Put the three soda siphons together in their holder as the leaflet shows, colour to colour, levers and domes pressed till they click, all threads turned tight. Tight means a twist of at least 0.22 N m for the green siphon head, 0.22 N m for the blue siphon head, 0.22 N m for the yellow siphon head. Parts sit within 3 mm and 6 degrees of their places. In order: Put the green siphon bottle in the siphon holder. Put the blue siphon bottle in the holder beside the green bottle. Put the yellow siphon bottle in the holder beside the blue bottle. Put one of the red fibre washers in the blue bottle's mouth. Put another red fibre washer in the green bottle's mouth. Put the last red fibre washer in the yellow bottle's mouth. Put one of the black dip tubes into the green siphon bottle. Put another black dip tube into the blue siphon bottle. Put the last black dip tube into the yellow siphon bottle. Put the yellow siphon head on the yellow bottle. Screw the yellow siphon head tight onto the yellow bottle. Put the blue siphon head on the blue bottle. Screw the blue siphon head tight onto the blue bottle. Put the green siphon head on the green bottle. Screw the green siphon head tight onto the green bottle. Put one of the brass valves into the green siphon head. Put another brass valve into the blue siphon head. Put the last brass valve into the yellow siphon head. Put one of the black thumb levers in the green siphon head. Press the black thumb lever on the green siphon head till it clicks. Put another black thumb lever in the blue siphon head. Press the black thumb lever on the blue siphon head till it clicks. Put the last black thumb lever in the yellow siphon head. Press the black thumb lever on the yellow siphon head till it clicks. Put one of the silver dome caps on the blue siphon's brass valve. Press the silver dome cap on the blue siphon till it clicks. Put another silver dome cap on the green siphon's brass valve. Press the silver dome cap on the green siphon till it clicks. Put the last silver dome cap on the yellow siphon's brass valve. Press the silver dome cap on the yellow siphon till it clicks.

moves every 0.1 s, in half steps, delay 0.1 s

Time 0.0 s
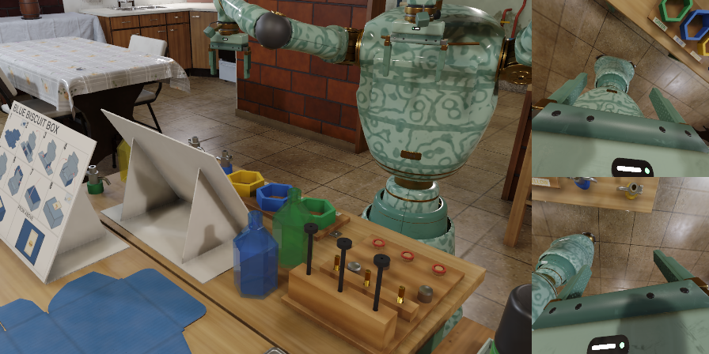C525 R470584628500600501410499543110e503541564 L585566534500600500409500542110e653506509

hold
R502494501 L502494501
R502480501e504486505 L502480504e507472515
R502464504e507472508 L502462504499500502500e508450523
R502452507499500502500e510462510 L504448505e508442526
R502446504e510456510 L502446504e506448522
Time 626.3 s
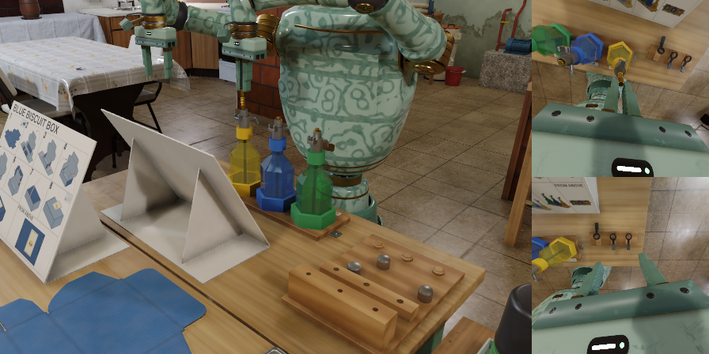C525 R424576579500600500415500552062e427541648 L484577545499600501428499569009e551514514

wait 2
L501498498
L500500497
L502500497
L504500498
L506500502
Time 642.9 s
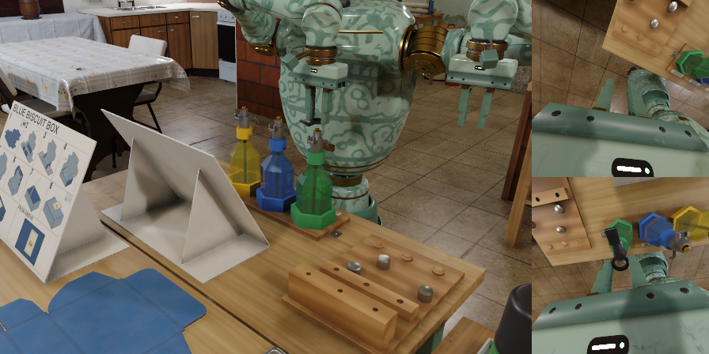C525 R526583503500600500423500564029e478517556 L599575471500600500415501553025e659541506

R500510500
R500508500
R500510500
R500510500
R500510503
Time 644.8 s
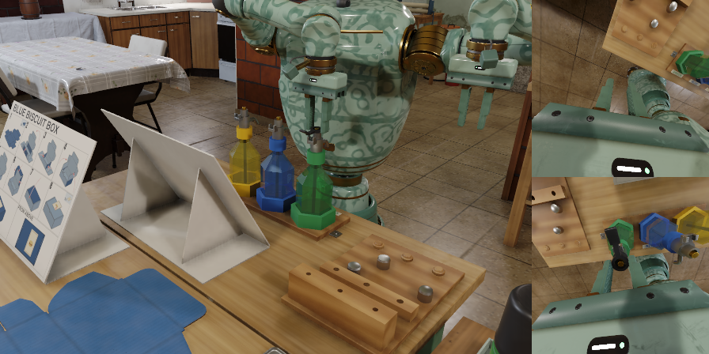C525 R526588503500600500423500564029e477521554 L599575471500600499415501553025e659541506

R503500500
R504500501
R503500502
R501500506
R498500506
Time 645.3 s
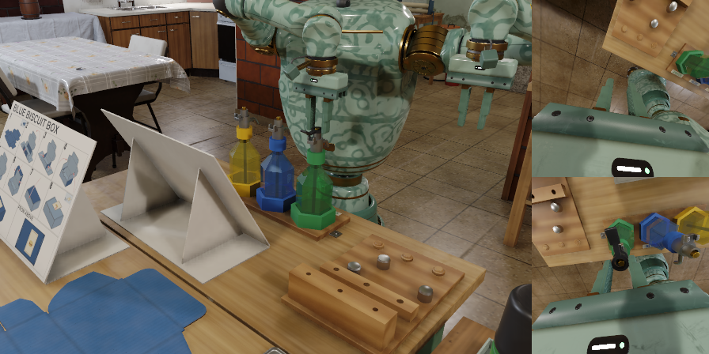C525 R526588503500600500422500563029e477521554 L599575472500600500415501553025e659541506

R496500505
R495500504
R496502499
R496500495
R499500494
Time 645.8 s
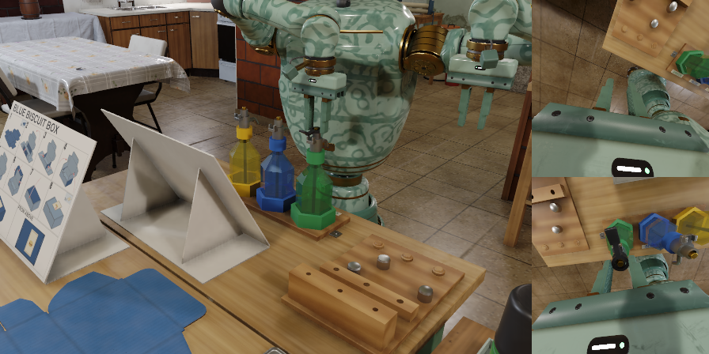C525 R526588503500600500422500563029e476521554 L599575471500600500415501553025e659541506

R502500497
R504500501
R506502502
R503502502
R501502506
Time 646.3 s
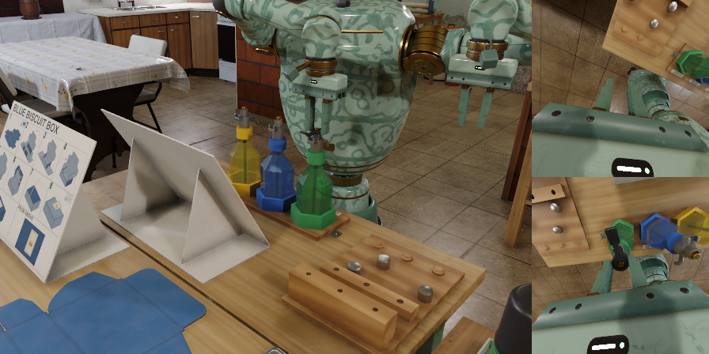C525 R526589503500600500422500563029e477521554 L599575472500600499415501553025e659541506

hold
R498498503
hold
R497500500
hold
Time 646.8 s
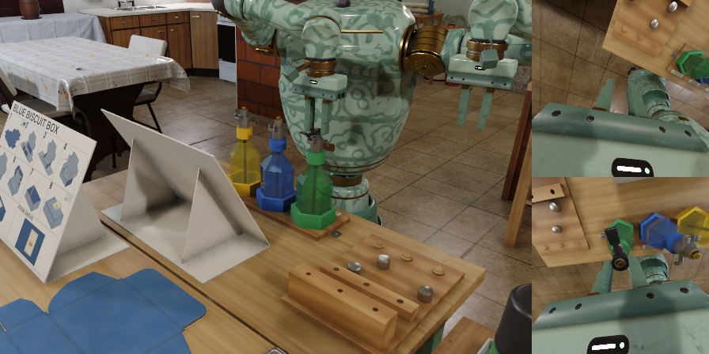C525 R526589503500600500422500563029e476521554 L599575471500600500415501553025e659541506

R500500500
hold
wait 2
R499502502
R499506502
R500508500
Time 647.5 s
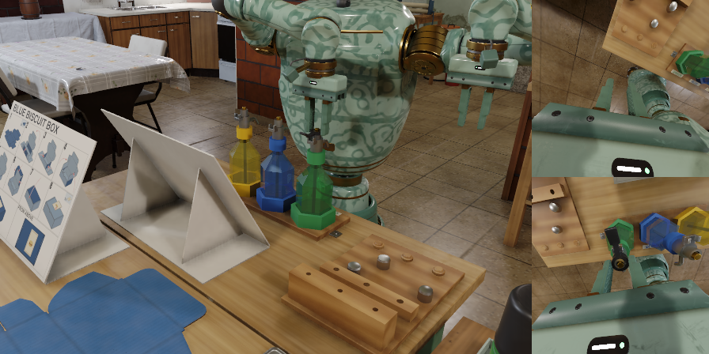C525 R526590503500600500422500563029e476521554 L599575472500600500415501553025e659541506

R500508500
R500508500
R499506502
R499504502
hold
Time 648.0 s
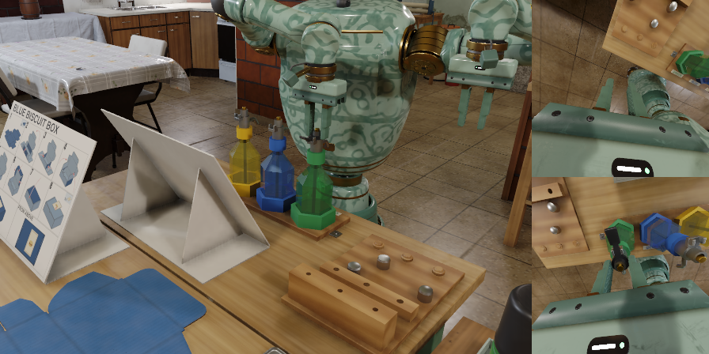C525 R526592503500600500422500563029e476523553 L599575471500600500415501553025e659541506

hold
R500504500
R500508500
R499512502
R499516502
R499520502
R499524502
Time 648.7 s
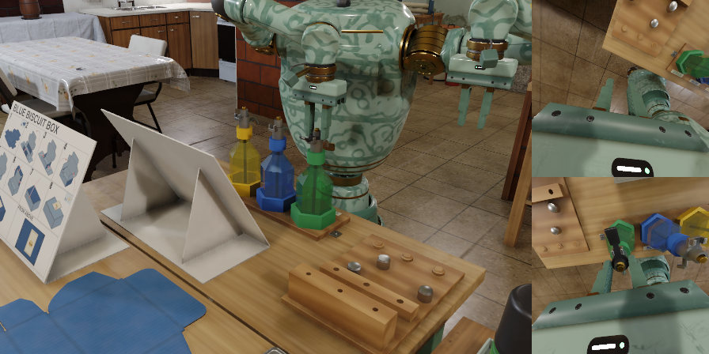C525 R526592503500600500422500563029e476523553 L599575472500600499415501553025e659541506

hold
R499524502
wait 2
R499512502
R499502502502500501511
hold
R502498501
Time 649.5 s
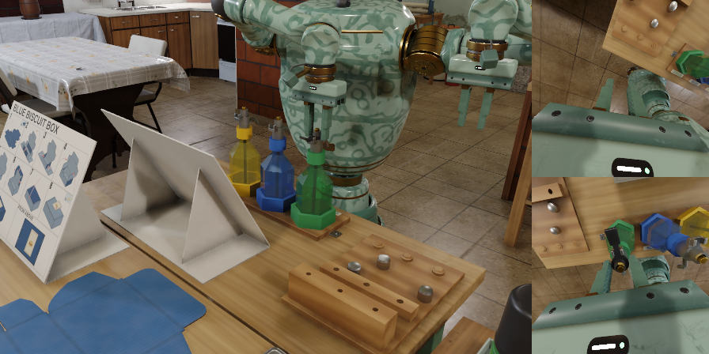C525 R526592503500600500422500563040e476523553 L599575472500600500415501553025e659541506

hold
R502496501
R499492502
R499486502
R500486500
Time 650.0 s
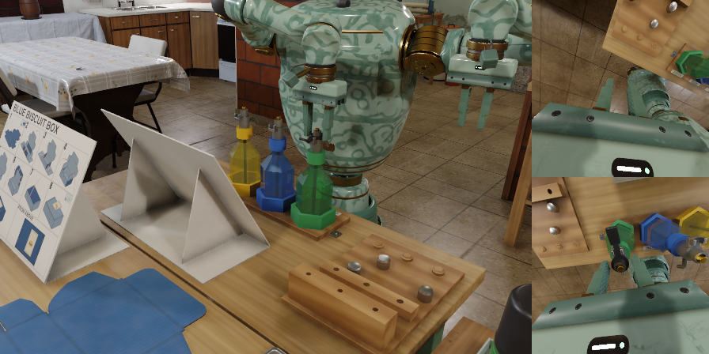C525 R526592503500600500422500563040e476523553 L599575471500600499415501553025e659541506

R500490500
hold
hold
R500500503500500500482
hold
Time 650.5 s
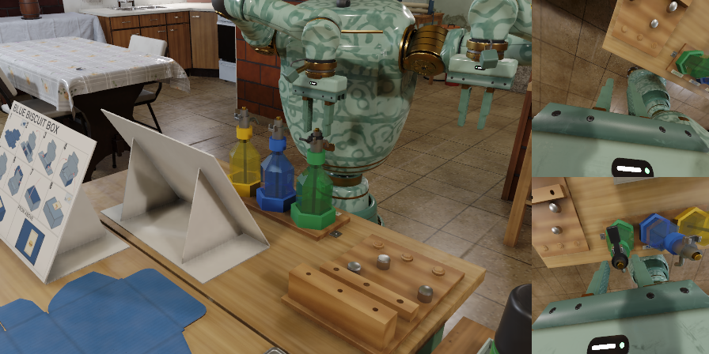C525 R526590503500600500422500563040e477522554 L599575471500600500415501553025e659541506

R500498500
hold
hold
hold
R500506503
R500510503
